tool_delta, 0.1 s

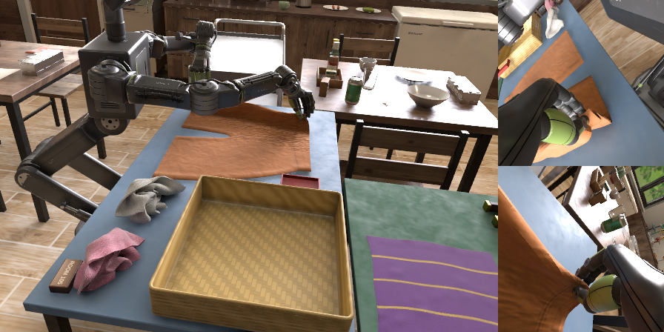R 228 611 1378, 34 94 -4, 33 -7 94, 1, tips 14 43 122, 22 58 126, 3 59 126, -12 51 122, -28 53 109. L -180 562 1507, 0 100 2, 9 -1 100, 0, tips 18 -49 120, 18 -62 126, 3 -53 124, -12 -51 122, -28 -53 110. Base. Camera 667, 3 52 85, 100 -5 0

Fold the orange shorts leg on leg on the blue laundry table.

R496496490500500500499t502514495i498488496m501492497r500500500l500500500 L501475476500500500500t502475485i502527489m502508496r500500500l500500500 B500500500
